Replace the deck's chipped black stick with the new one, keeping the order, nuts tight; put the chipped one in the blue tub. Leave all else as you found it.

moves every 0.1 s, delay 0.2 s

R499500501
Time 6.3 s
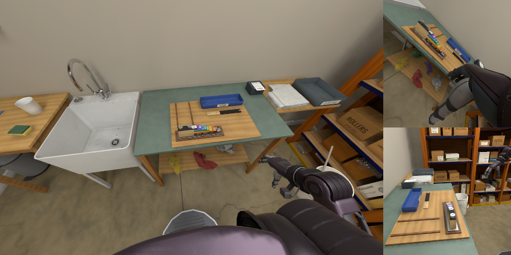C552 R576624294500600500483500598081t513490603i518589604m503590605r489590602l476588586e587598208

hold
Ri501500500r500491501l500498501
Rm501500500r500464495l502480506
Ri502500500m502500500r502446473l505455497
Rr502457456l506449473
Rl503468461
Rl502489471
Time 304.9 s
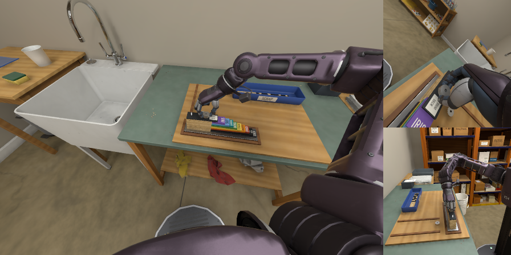C552 R515584336501600500401501514020t512524604i520556606m505556605r492534551l482533546e590527299

R499500499500537500500r500500498e495482495
R499500499500538500500r500501498l500500498e498500502
R499499500500539500500l500501499e499513508
R499499500500544500500e492514515
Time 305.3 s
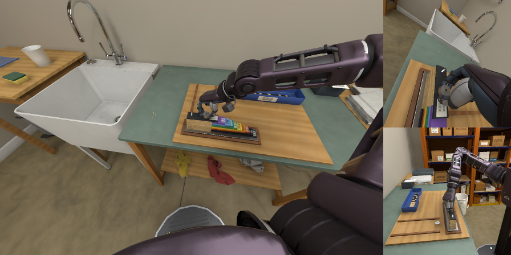C552 R516584335501600500424501565019t512524604i520555605m505556605r492534549l482533544e590517294

R499499500500552500500
R499499500500556500500t503512496r499501499l500501499e461483522
R499500499500557500500e444465518
R499500499500557499500e432453509
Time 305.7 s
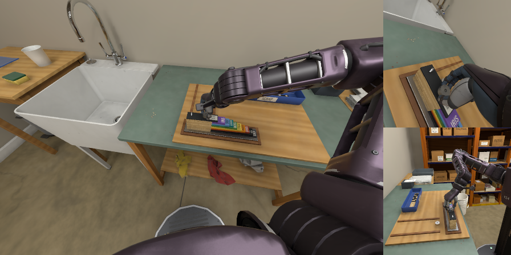C552 R515584335500600499482501598019t513524604i520555606m505555605r492535548l482534543e586520300

R500499499500557499500e425453499
R500499499500558499500e423460492
R501499500501558500500e434477493
R500499500501545500500
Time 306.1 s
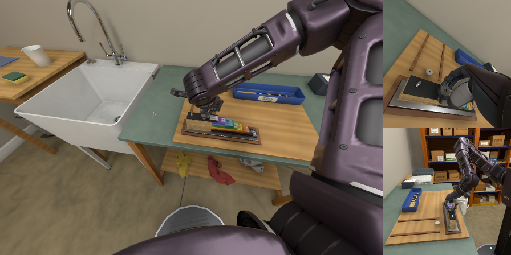C552 R516584335500600499561501579019t514524604i520555606m505555605r491535547l482535543e559503304

R500499499500522500500
R500499499
hold
hold
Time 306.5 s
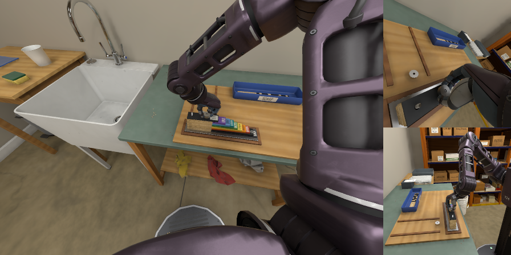C552 R516584336500600500592500539019t513523604i520554605m505554605r491535547l482535543e541498303

R500499499500498500500t501507499i499497499m500498499
R500499499500496500500t500499500i500499500m500499500
R500498499500488500500t500498500i500502500m500502500
R499498498500478500500t500497500i500504500m500504500
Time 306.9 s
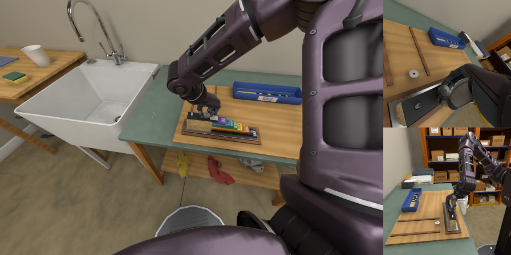C552 R516584336500600500592500540020t513522604i520555605m505554605r491535547l482535543e541498303

R499499498500463500500m500504500e520492491
R499499499500450500500e538499493
R499499498500445500500i500503500m500502500r500500503l500499503e560514499
R499500498500443501500t499500500i500502500r500499503e576535502
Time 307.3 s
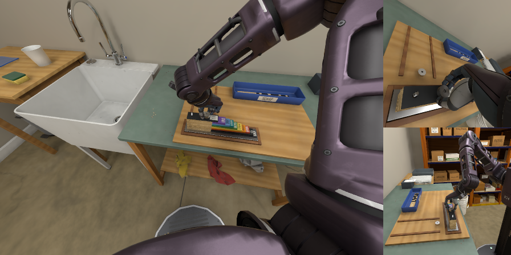C552 R516583336500600500560500580027t513519604i520558605m505558605r491535547l482535543e551496300

R499501499500443501500r500499506l501498505e581551499
R500500500500444500500r500500504l500500503e574558493
R500499500501447500500r500500503e558552487
R500500500500448500500r500500502l500500501
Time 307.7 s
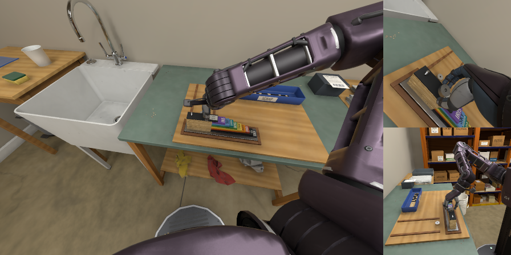C552 R515583335501600499480501598029t513519604i520560606m505560605r491534552l482533547e582514299

R500500500500451500500m500501501
R499499501500454501500e514518494
R499500501500456501500r500500501l501500501e510525501
R499500501500455501500
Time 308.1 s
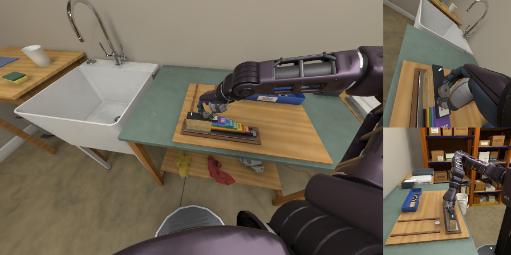C552 R516583335501600500426501567029t513519604i520560606m505560605r491534554l482533548e592523295

R500500500500454500500
R499499499500451500500l500500501
R498500499500446500500
R498500499501443500500e470508526
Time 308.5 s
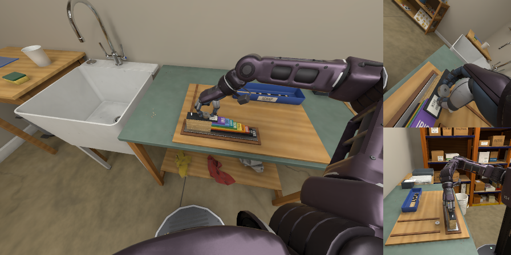C552 R516583336501600500400501507029t513519604i520560606m505561606r491534555l482533549e593532298

R498501499500444500500e463495525
R499500499500460500500e470489517
R499499499500482500500
hold
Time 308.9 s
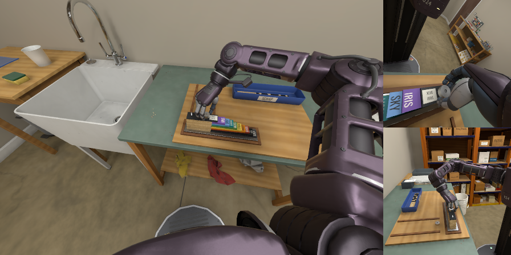C552 R515584335500600499425500434029t513519604i520560606m505561606r491534555l482533550e581535308

hold
Rt500502500i500497500m500497500
Rt500505500i500494500m500494500e500495499
R499500499501502500500
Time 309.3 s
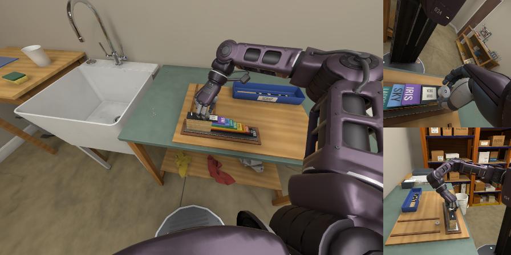C552 R516583336500600500431500428028t513519604i520560606m505560606r491534555l482533550e577534310

R499500498501504500500t500504500i500495500m500495500
R499500499500511500500t500504499i499497499m500498499
R499500499500521500500t501513496i499494498m500494497r500500498l501500498
R499500499500536500500t503521493i498491497m500491496e524494482
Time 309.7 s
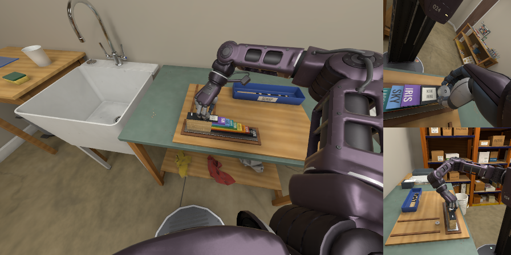C552 R516584335500600500425500433022t512521605i520555606m505555606r491534555l482533550e579533309

R499499499500548500500t503522493i499490497m500490496r500500498
R499499499500553500500t503522493i499489497m499489496r500500498l500500498
R499499500500553500500r500500498e520482476
R499499499500545501500r500500498l500500498e514484481
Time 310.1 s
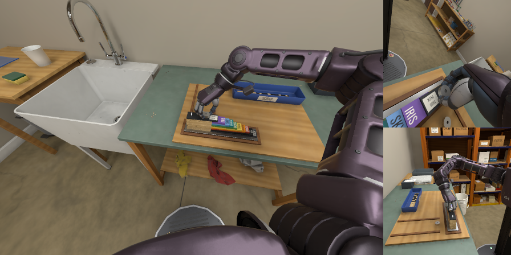C552 R515584336501600500402501481019t512523604i520554605m506555605r491534553l482533548e587530303

R499499499500536501500t504521492r500500498l500500498e510495488
R499499500500532500500e508504494
R499499500500532500500t506520493r500500498l500501498
R499499500500532500500e499498500
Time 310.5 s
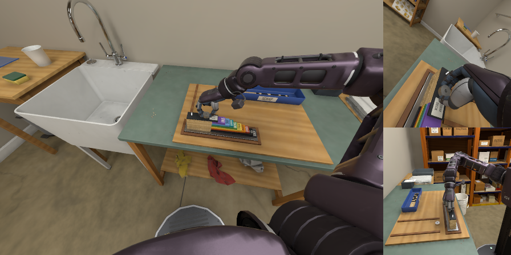C552 R516584335500600500409500542018t510524604i521554605m504555605r492534551l482533546e593525295

R499499500500531500500t506519494r500501498l500501498
R499499500500532500500t506518494i497491497m500490496
R499499500500532500500t506517495l500501499
R499499500500532500500t505516495m500491496r500501499
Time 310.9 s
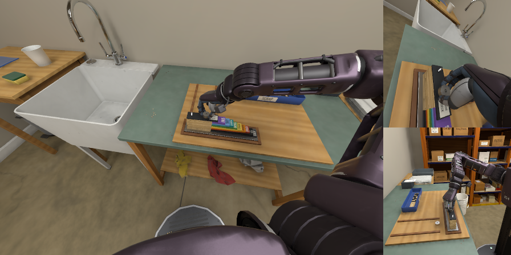C552 R516584336500600500437500578018t511524604i521554605m504555605r492534548l482535544e593525295

R500499500500532500500t505516495i498491497e481489512
R500499499500532500500r500501499e475484512
R500499499500531500500t505518494i498490497e472481511
R500499499500531500500t505520493i498489496m500490496e467474508
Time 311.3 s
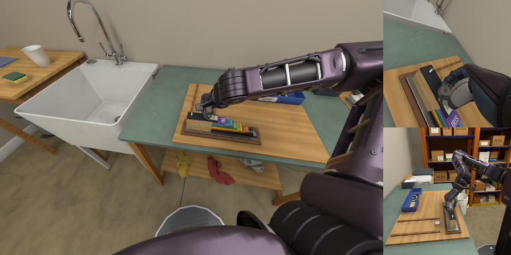C552 R516584336500600500479500598018t512524604i520554605m504555605r492536547l481535543e587522300

R500499499500532500500t505521493e460468505
R500499499500532499500t505521492e456466501
R500499499500530499500e456469498
R500499499500524500500e466477497
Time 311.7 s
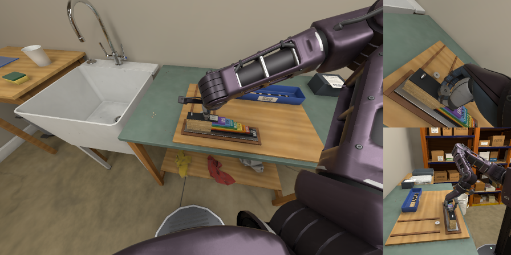C552 R516584336500600500524500597018t511524604i521554605m504554605r492536547l481535543e573511304

R500499499500494500500e509506501
Rt508521493
hold
hold
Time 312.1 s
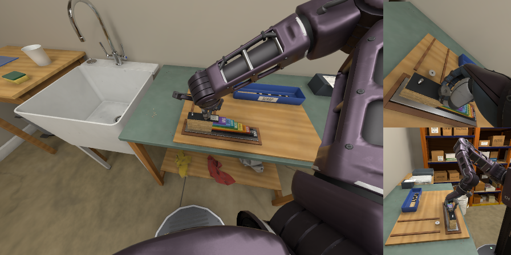C552 R516584336501600500536500593018t512524604i521554605m504554605r492536547l481535543e564504303

hold
R499499499500499500500t504515495i498492497m500494497
R499499499500496500500t501505499i499498499m500498499
R499499498500489500500t500499500i500501500m500501500
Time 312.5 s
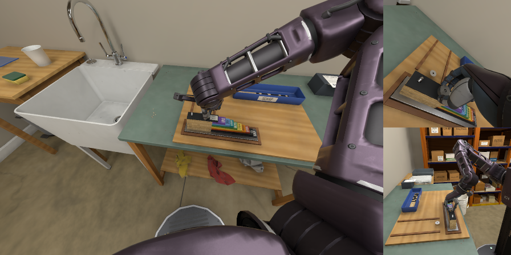C552 R516584336501600500534500594018t513524604i521554605m504554605r492536547l481535543e566506304

R498498498500479500500t500497500i500503500m500503500
R498498498500467500500t500495500i500504500m500504500e536517491
R498499498500458500500t500496500e549535491
R500500499500454500500m500502500e552542488
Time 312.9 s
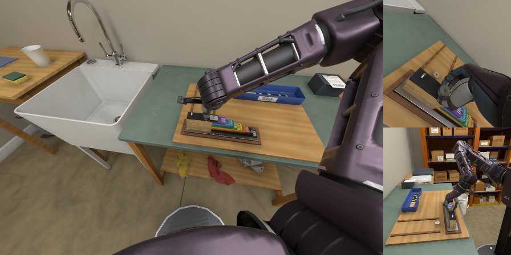C552 R515583335501600500512500599023t513521604i521557605m504557605r492536547l481535543e570507302

R500501500500456500500e541536487
R499500500501472501500
R499500500501489500500m501500500r500498502l500500502
R499499500500498500500i499500500r500498505l501498504
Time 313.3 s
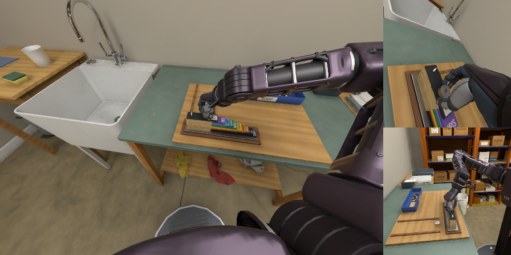C552 R515583335500600500452500588029t513518604i521560605m504560605r492536547l481535543e588521298

Rr500499504l501498505
R499500499r500500503l500499503
R499500499r500500502l500500502
Rt500505500i500496500m500495500r500500504l500499503
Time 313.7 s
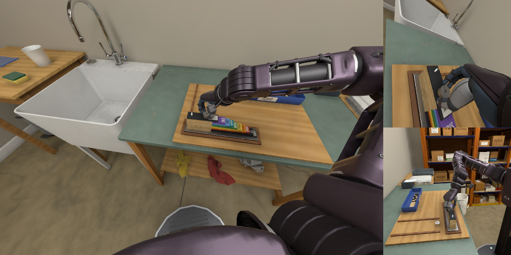C552 R515583336500600500448500586029t513518604i520560605m505560605r492534551l482533547e591523297

hold
Ri500495500m500495500
R498500500500501500500t500504500i500496500m500500499r500500501
R498500500500503500500t500505499i500498500m500496499l501500499
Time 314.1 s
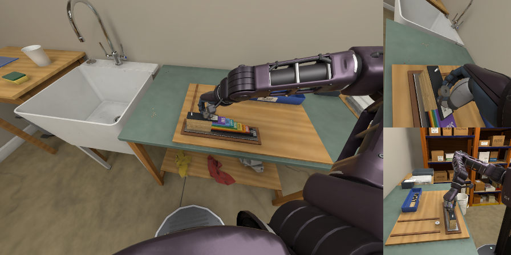C552 R515583336500600500448500586022t513522604i520556605m505556606r492534555l482533550e591523297

R499500500500507499500t501513496i499496498m500493497r500500497l501500498
R499500500500512499500t502516495i499495498m500492497
R499500500500518500500t502516495i499493498m500491497l501500498
R499499500500523500500t502517495r500500498l501500498
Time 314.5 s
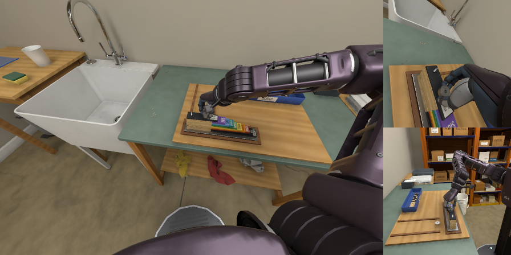C552 R515583336501600500455500589020t513523604i520554605m505555605r492534554l482533549e590523298

R499499500500526500500t503519494i499493498m499490496r500500498
R500500500500527500500t505521493i498492497m499488495r500500498l500500498e478487510
R500500500500527500500t506522493m499487495r500500498l500500498e473480508
R500499499500525499500t508522493r500500498l500500498e471477506
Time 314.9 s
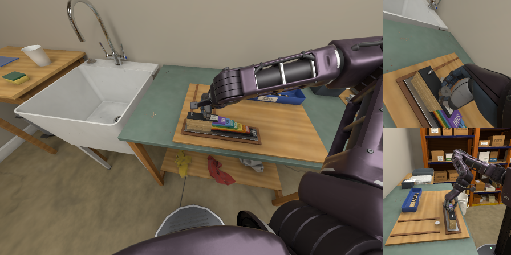C552 R515583336500600500487500599018t510523604i520553605m506556605r492534551l483533547e584521302

R500499499500519499500r500500498e476481503
R499500499500498500500e503503500
Rt510521493r500501498l500501499e512510499
hold
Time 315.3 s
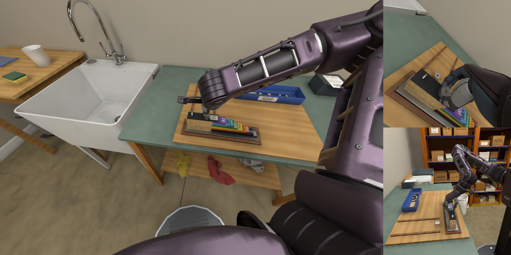C552 R515583336501600500516500599018t508524604i520552604m505556606r492534549l483533545e574512304

hold
hold
Rt508519494m499489496r499501499
Rt503508498i499497499m500495498r500501500
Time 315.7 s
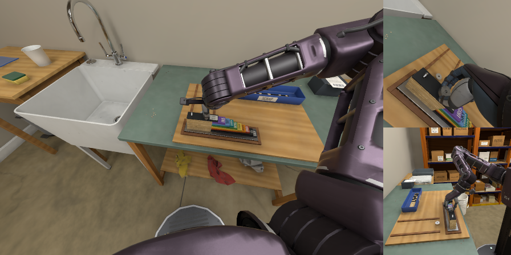C552 R515583336500600500509500600018t510524604i520553604m505555605r492535548l482534544e576515304

Rt500499500i500501500m500501500r500499500
R499498500t500497500i500503500m500503500r500499500
R499488502500500500500t501495500i500505500m500504500e500490494
R499478505500498500500t502491500i500511501m500508500r500500503l500500501e502485490
R499481511500492500500t502492500i500508501l500499504e508493491
R499492516500485500500t502495500e512505495
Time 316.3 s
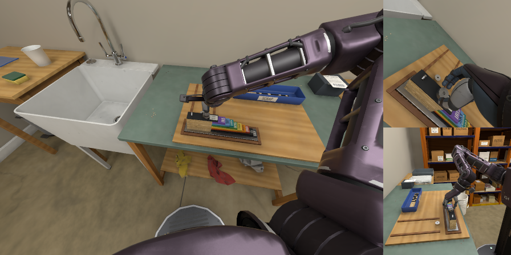C552 R515580336500600500508500600027t510519604i520557604m505559606r492534548l482534544e576513303

R500498518501482500500t501499500i500501500m500501499r500500504e513509496
R499500516501481500500
R498501513501481500500r500500504l500500501
R499502512500482500500r500500502l500500501
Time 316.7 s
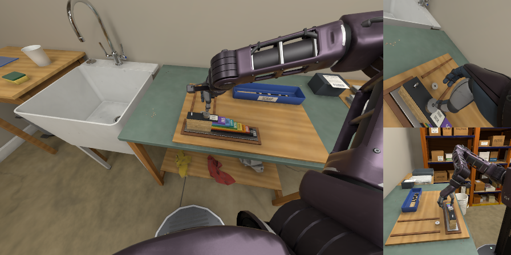C552 R515577343500600500487500599039t512513604i520564605m505565605r492534552l482533548e580513300

R499504511500482500500l500500501
R499506509500481500500l500500501
R499507508500481500500l500500501
R499507507500481500500
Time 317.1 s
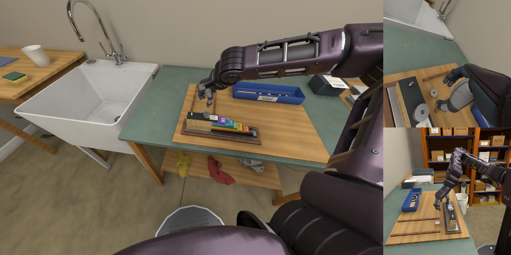C552 R515578349500600500460500592039t512514604i520564605m505565605r492534555l482533549e584517300

R499508506500481500500
R499510505500481500500
R499510505501482500500
R499511504501481500500
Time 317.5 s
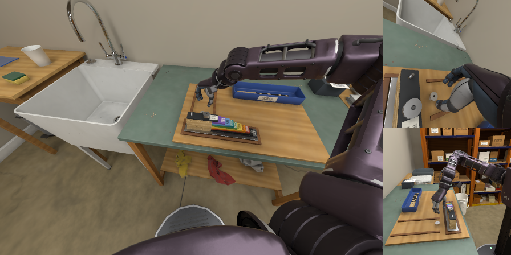C552 R514582352500600499436501577039t512514604i520564605m505565605r492534555l482533549e586522301

R499511503500481500500
R500512504500481500500
R500512504500481500500
R499513504501482500500
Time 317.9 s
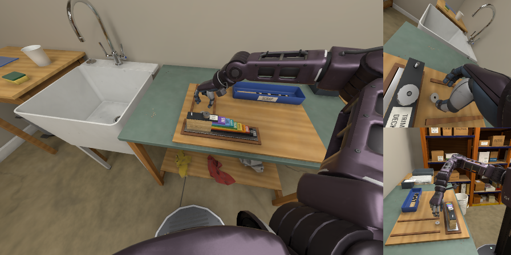C552 R514587354500600499418500557039t512514604i520564605m505565605r492534555l482533549e586528303

R499515504501481500500
R499517504500482500500
R499520503500488500500
R499521501501494500500e496509504
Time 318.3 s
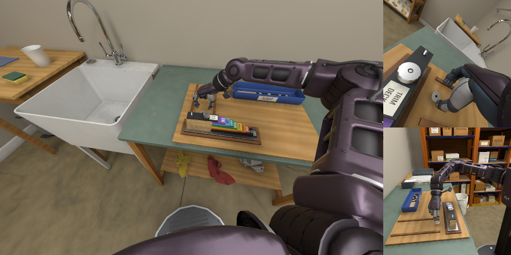C552 R514594356500600499404500529039t512514604i520564605m505565605r492534555l482533549e584538307

R499513500e498504502
R499504499
hold
hold
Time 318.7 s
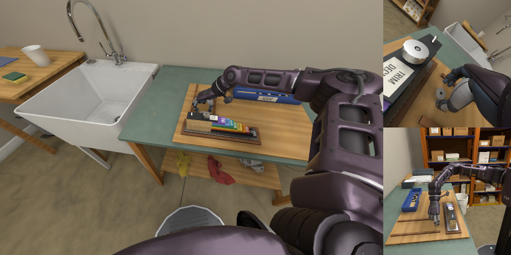C552 R514600357500600500403500524039t512514604i520564605m505565605r492534555l482533549e583541308

R500503499
R500508498
R500510498
R500509499
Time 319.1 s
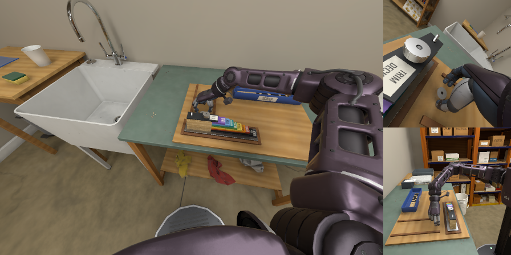C552 R514602357500600500403500524039t512514604i520564605m505565605r492534555l482533549e583542308

R499506499
hold
R499499499
hold
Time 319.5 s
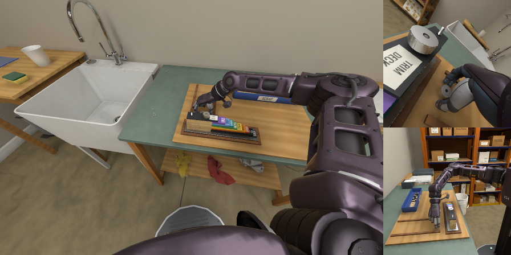C552 R514604357500600500403500524039t512514604i520564605m505565605r492534555l482533549e583543308

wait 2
Rt500512500i500488500m500489500
hold
Rt500509500i500494500m500492500
Rt501504499i499498499m500499499
Rt501509497i499497498m500497498r500500498l501501499
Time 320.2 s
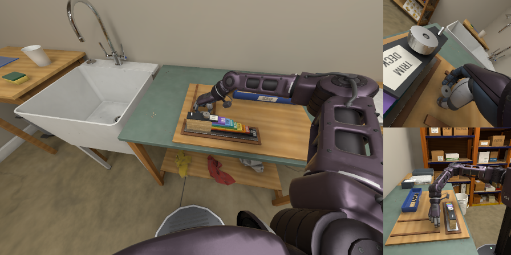C552 R515604357500600500403500524023t512521604i520556606m505557605r492534555l482533549e583543308

R498498499t502514496i499493498m500494498l501500498
R498490499t501513496m500494498r500500497l501500498
R499480499500498500500i499493498m500493498l500500498
R500472499499494500500i499492498r499500498l500500498
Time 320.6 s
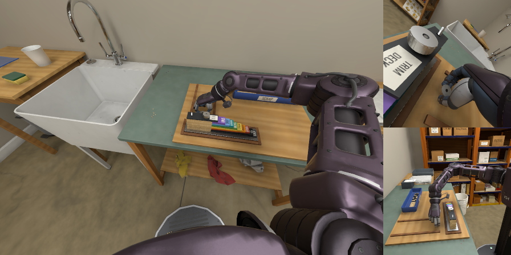C552 R514604357500600500403500524020t513524604i520555605m505556605r492534554l482533549e583543308

R499468499500490499500r499500498l500500498
R499471499500486499500t501513497i499493498r500500498e494492503
R499475499500483500500r500500498l500501498e491493505
R499478499500482500500e490494505
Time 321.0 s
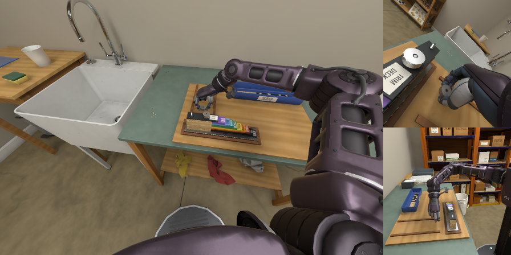C552 R514594357500600500401500516019t513524604i520554605m505556605r492534551l482533546e583540308

R498480498500482500500r500501498l500501498
R498482497500482500500
R497483496500482500500
R495483494500482500500
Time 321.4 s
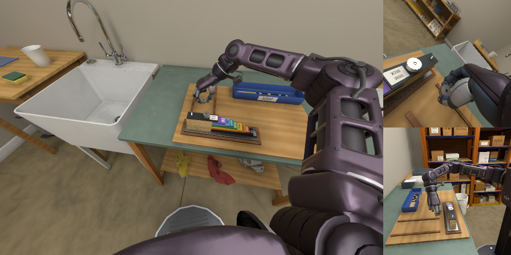C552 R514584357500600500400500490019t512524604i520554605m505556605r492534549l482534544e578537310

R494485491500482500500r500501499l500501499
R492487489500482499500e486487504
R491490487500482499500e484474501
R489492485500482500500e482470500
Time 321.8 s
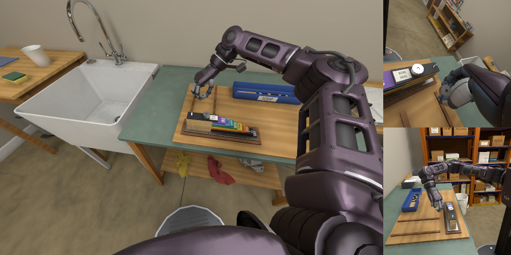C552 R513577354500600500407500464019t512524604i520554605m505556605r492535548l482534543e573536313

R488495483500483500500e482473499
R486497480500483500500e483478499
R485499478500484500500e485482499
R484500476499489499500e492491499
